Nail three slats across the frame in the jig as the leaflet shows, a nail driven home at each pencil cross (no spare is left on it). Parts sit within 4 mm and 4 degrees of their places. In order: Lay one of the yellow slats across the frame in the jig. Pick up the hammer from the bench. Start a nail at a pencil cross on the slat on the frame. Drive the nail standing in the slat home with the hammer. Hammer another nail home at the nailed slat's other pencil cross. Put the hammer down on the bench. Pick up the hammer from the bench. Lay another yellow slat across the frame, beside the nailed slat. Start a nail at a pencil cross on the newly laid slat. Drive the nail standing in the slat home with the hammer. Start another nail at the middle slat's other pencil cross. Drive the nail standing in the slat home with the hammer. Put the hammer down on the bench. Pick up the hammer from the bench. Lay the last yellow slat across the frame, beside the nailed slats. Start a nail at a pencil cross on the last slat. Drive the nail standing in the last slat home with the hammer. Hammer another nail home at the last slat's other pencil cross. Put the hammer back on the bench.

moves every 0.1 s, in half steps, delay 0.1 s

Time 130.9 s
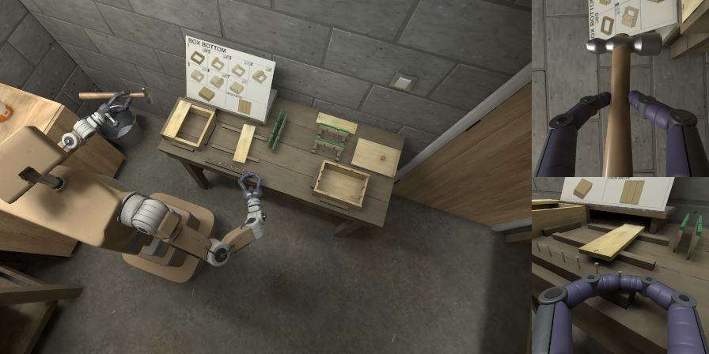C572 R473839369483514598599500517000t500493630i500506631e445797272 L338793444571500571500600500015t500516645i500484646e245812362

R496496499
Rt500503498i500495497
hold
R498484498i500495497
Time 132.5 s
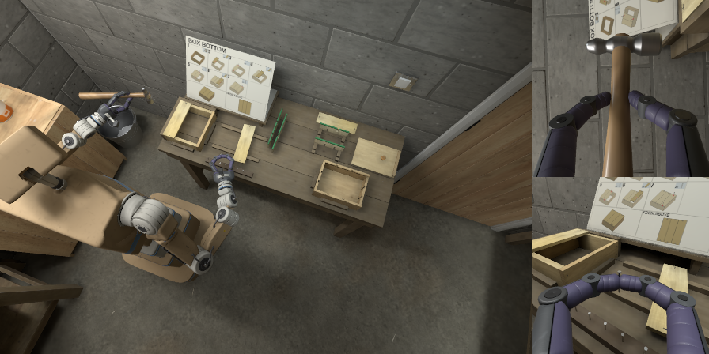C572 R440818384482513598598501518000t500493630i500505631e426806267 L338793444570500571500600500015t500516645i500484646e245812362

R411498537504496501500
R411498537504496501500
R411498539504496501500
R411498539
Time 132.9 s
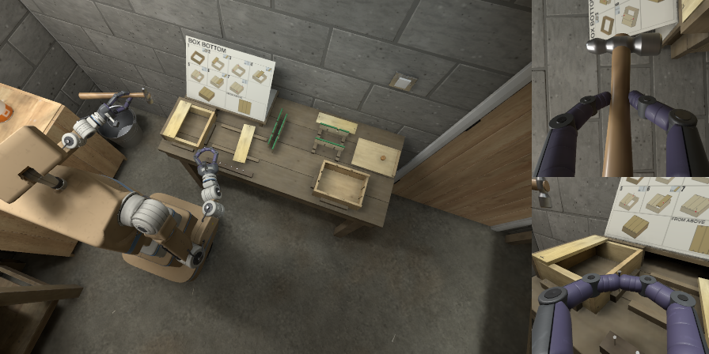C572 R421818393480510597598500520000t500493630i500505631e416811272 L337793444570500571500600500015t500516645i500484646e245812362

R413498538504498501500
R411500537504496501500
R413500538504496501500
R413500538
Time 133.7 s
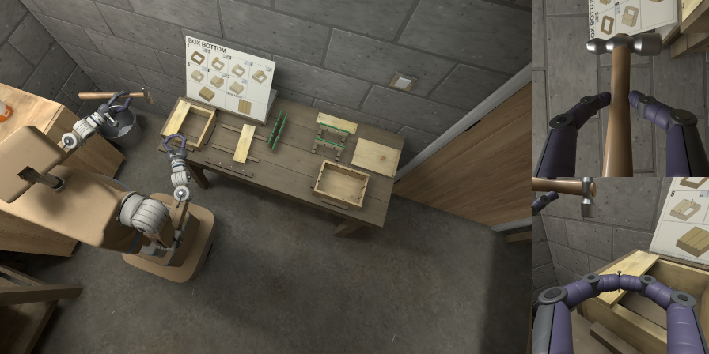C572 R383819411476504597597500525000t500493630i500505631e391817287 L337793444570500571500600499015t500516645i500484646e245812362

R478498507
hold
hold
hold
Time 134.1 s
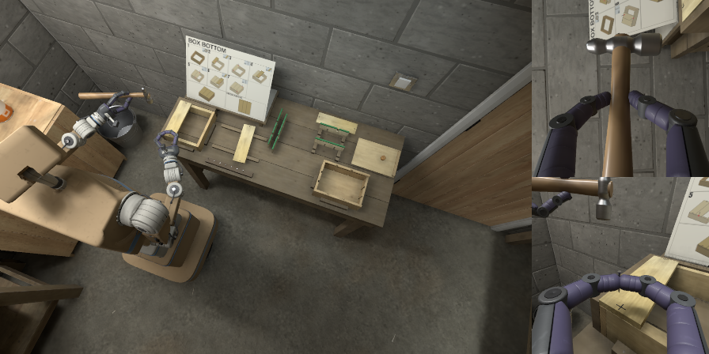C572 R375819414475503597597500525000t500493630i500505631e387816290 L337793445570500571500600499015t500516645i500484646e245812362

hold
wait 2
R503498497
R505498495
R505498497
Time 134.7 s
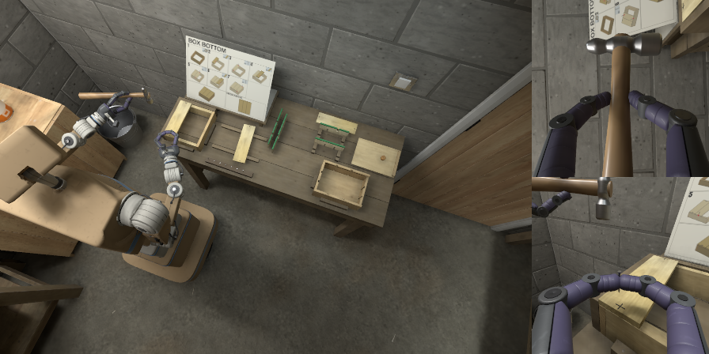C572 R375819414475504597597500525000t500493630i500505631e387816290 L337793445571500571500600499015t500516645i500484646e245812362

hold
hold
R501506496 L501456496
R501514496 L504420491
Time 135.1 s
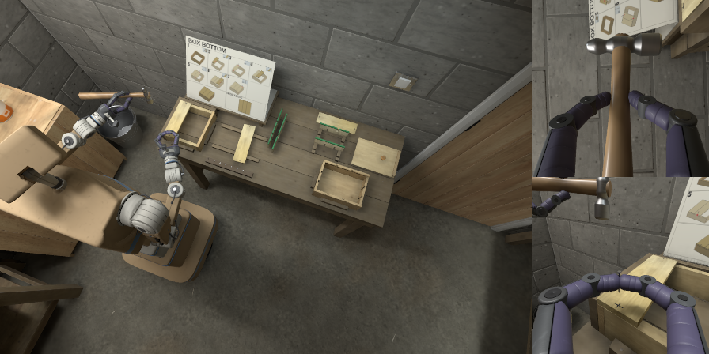C572 R376819414475504597597500525000t500493630i500505631e387816290 L337793445571500571500600499015t500516645i500484646e245812362

R500516498 L519424471503506497500
R500516498 L536446449506510493500
R500512498 L548472433509514490500
R503508497 L552490426509516490500
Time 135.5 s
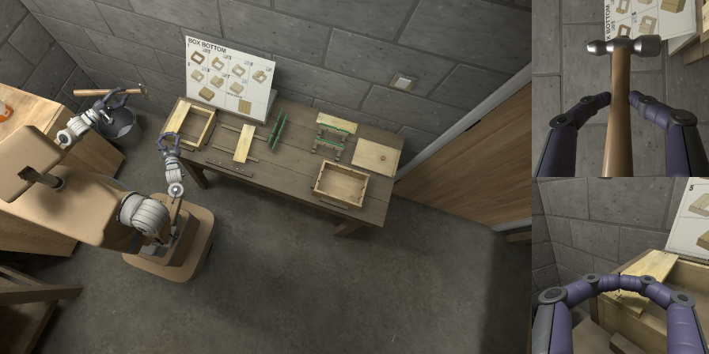C572 R376823414475504597597500525000t500493630i500505631e388817290 L341780439573498568502600501015t500516645i500484646e247811366

R500506498 L555496422509516490500
R500504498 L554496424509516490500
R500506498 L555498422509516490500
R500508498 L549498429508514492500
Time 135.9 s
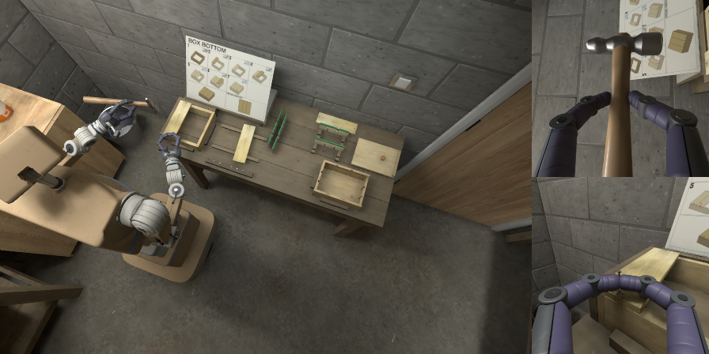C572 R376824414475503597597500525000t500493630i500505631e388817290 L353779423580489559509599507015t500516645i500484646e254815357

L531496456505510495500
L510496484
hold
hold
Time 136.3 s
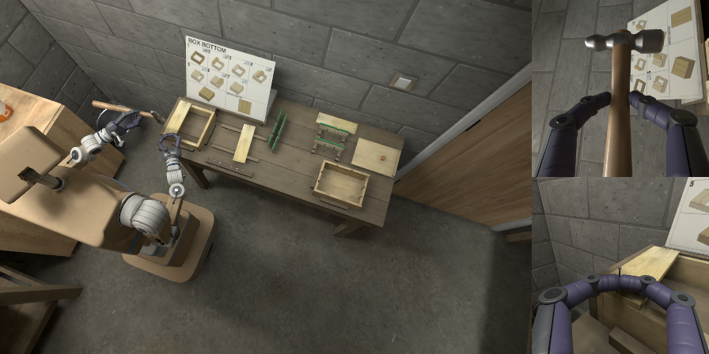C572 R376825414475503597597500525000t500493630i500505631e388817291 L360779413584484552513599510015t500516645i500484646e257817352

hold
hold
L500496500500500498500
L498520502502500502500
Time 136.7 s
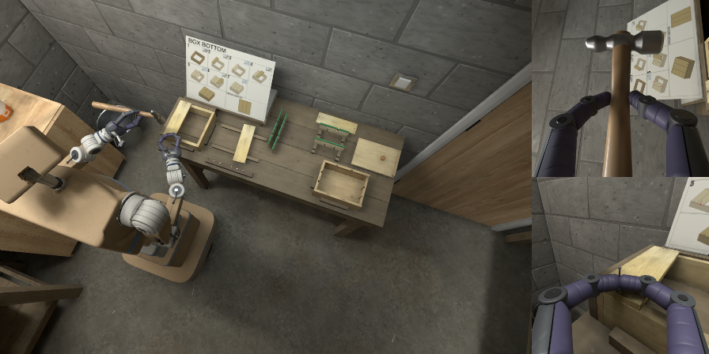C572 R376825414475503597597500525000t500493630i500505631e388817290 L360779413584484552513599509015t500516645i500484646e257817352

L491634504503500531500
L485714503504500552500
L494544499502500511500
L512322494496500456500
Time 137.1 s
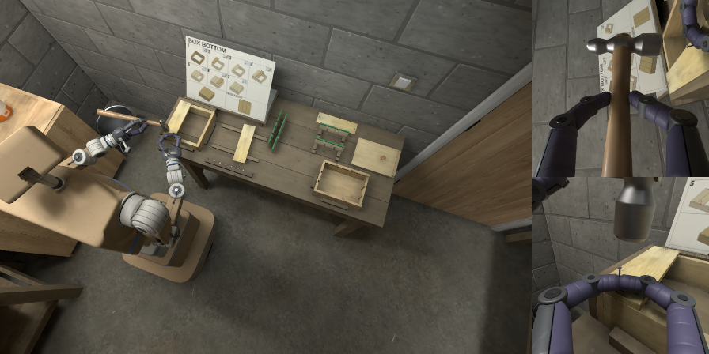C572 R376825414475503597597500525000t500493630i500505631e388817290 L358805414585500552493599512015t500516645i500484646e250816350

L512324492495500458500t500471485i500536478
L504430493
L498486498501500496500
hold
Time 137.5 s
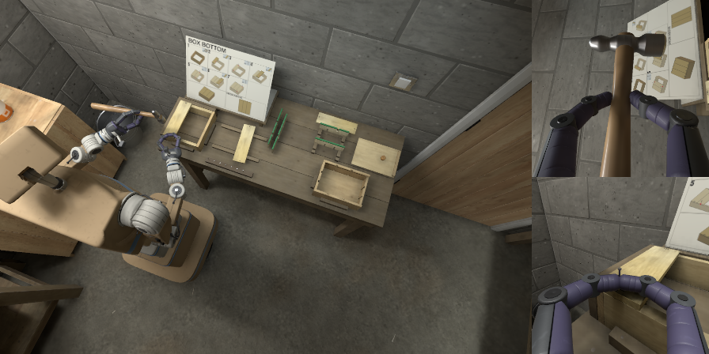C572 R376825414475503597597500525000t500493630i500505631e388817291 L360779413584483552514599509015t500517645i500485646e257817352

hold
hold
L502496502494502490500
L503496507489502483500
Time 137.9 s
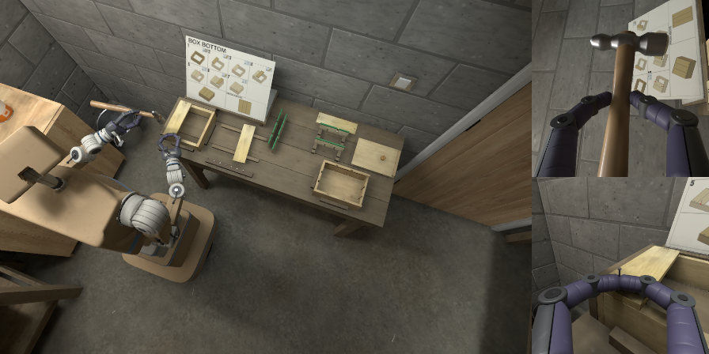C572 R376825414475503597597500525000t500493630i500505631e388817290 L360779413584483552514599510015t500517645i500485646e257817352

L501496506492502488500
hold
hold
hold
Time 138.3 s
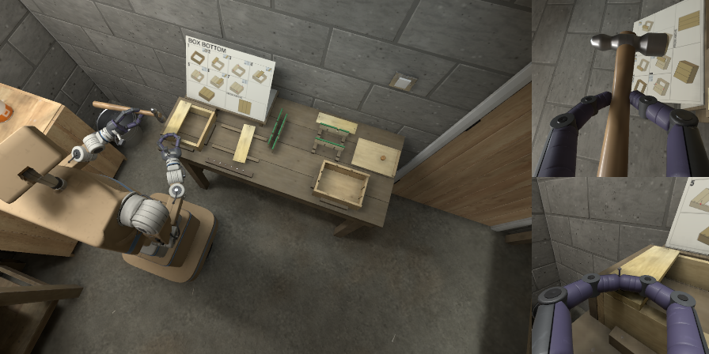C572 R376825414475503597597500525000t500493630i500505631e388817290 L360779415583480552521598504015t500517645i500485646e257817352

L491632502505500532500
L485724505510500556500
L492552498504500511500
L512322492493500457500t500473486i500539476
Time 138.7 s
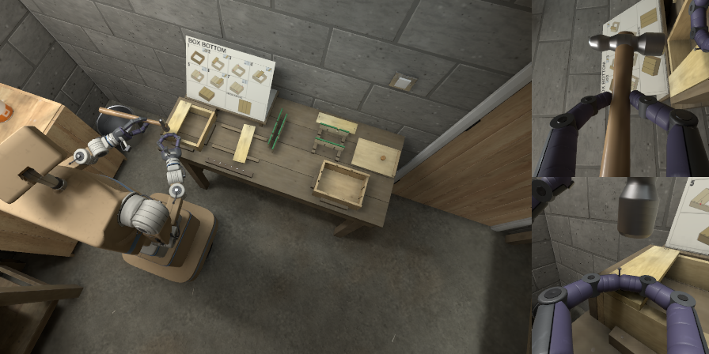C572 R376825414475503597597500525000t500493630i500505631e388817290 L358805415586496551500600508016t500516645i500484647e250816350

L514320491491500459500
L506426493
hold
hold
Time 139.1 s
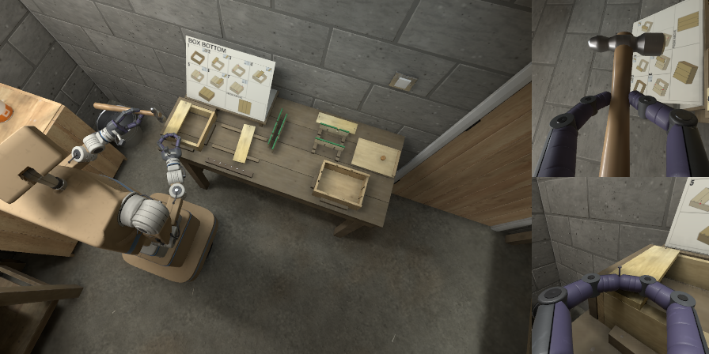C572 R376825414475503597597500525000t500493630i500505631e388817290 L360779414583480552521598504015t500516645i500484647e258817352

hold
L500496498
L500496498500500498500
L497500495504500499500
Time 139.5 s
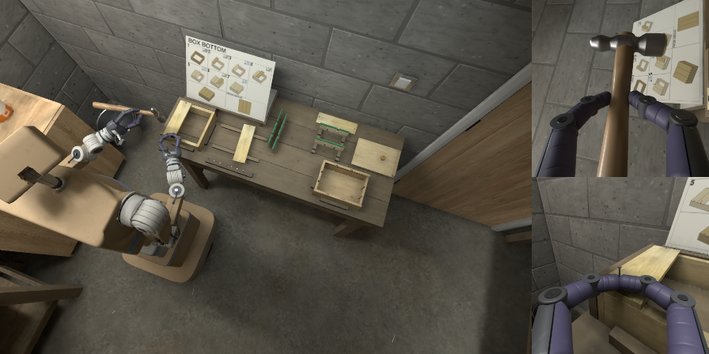C572 R376825414475504597597500525000t500493630i500505631e388817290 L360779414583480552521598504015t500516645i500484647e258817352

L495504493506500499500
L495502493
hold
L500496498
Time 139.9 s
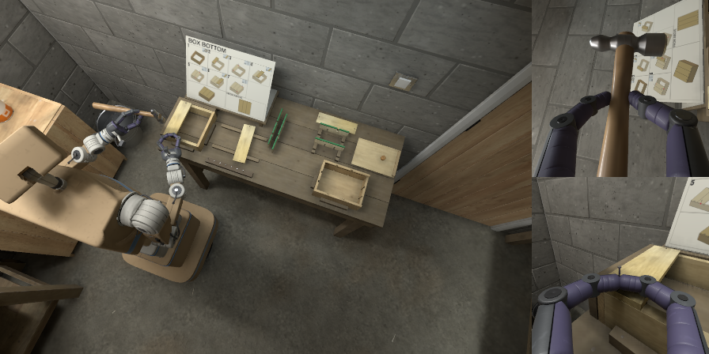C572 R376825414475504597597500525000t500493630i500505631e388817290 L359780414583479551521598507015t500516645i500484647e256817351

hold
L500518498501500504500
L493630503503500531500e458492495
L487710503505500550500e448488494
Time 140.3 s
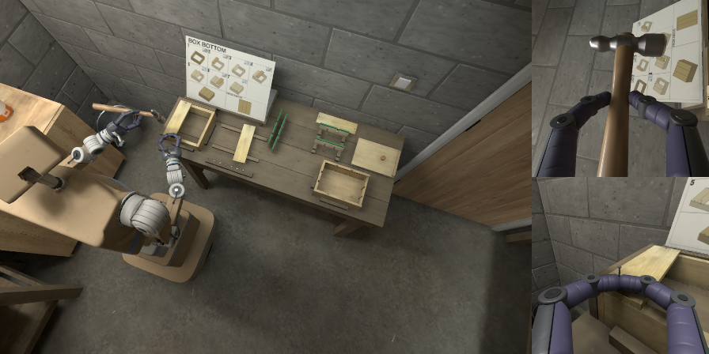C572 R376825414475504597597500525000t500493630i500505631e388817290 L359782414583480551519598507015t500516645i500484647e256817351

L494538499502500509500
L510322494495500458500
L512326492495500460500
L503424495498500481500
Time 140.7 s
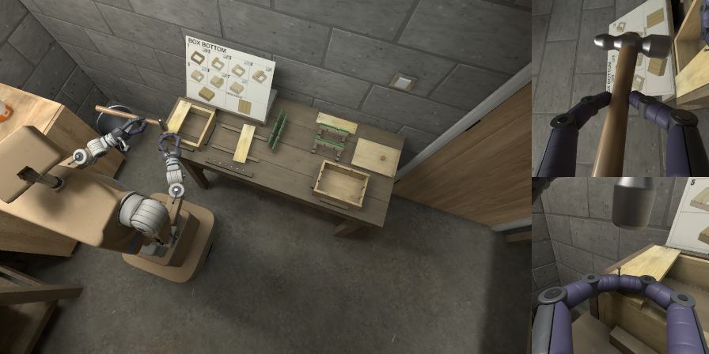C572 R376825414475504597597500525000t500493630i500505631e388816290 L359789414584484551513599508015t500516645i500484647e253816351

L498488498
hold
hold
hold
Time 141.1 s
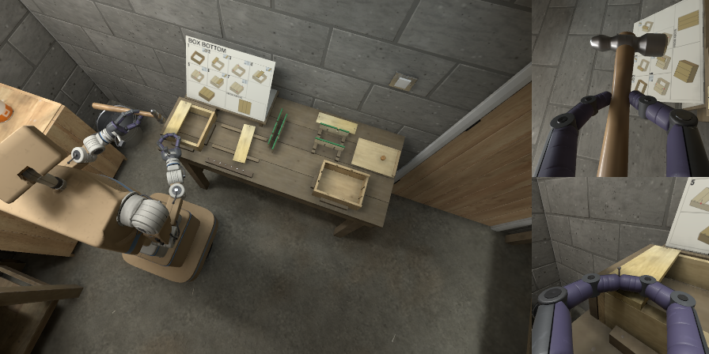C572 R376825414475504597597500525000t500493630i500505631e388816290 L359780414583478551521598507015t500516645i500484647e256816351

Ri500494496 L502492498498500498500
L504488499
L502490498498500498500
hold
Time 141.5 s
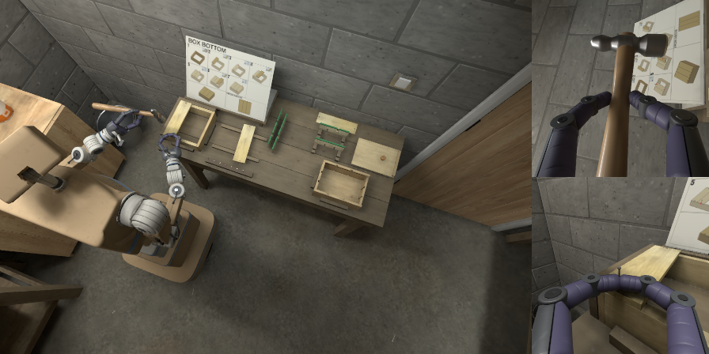C572 R376825414475504597597500525000t500493630i500505631e388816290 L360779414583478552522597506015t500516645i500484647e257816351

L500496498
hold
L498518498501500504500
L491632502505500534500
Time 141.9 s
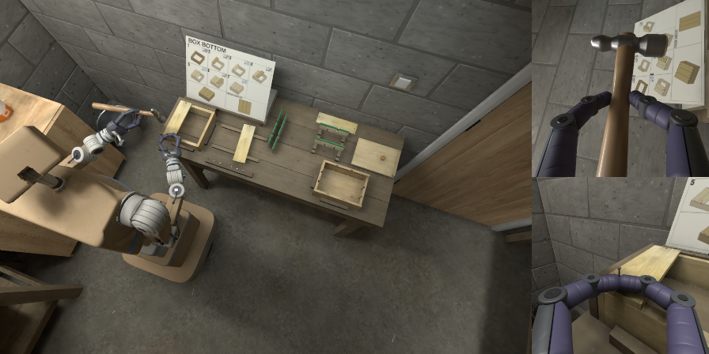C572 R376825414475504597597500525000t500493630i500505631e388816290 L360779414583478552522597506015t500516645i500484647e257816351

L485710505506500553500
L494536499500500508500
L512322492494500455500i500539475
L514320491495500458500
